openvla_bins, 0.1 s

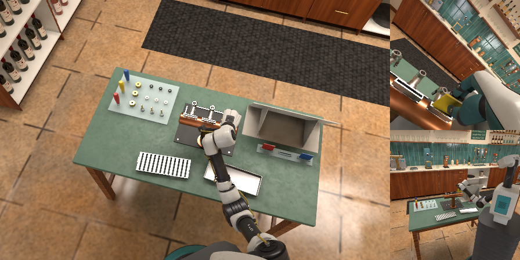R 149 -38 1457, 11 19 98, 24 -96 16, 0, tips 15 38 124, 23 52 125, 6 53 125, -10 43 56, -22 42 51. Base. Camera 1552, 6 -45 -89

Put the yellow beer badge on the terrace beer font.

128 127 129 122 127 129 0 128 128 128 128 128 128 128 128 128 128 128 128 128 128 128 128 128 128
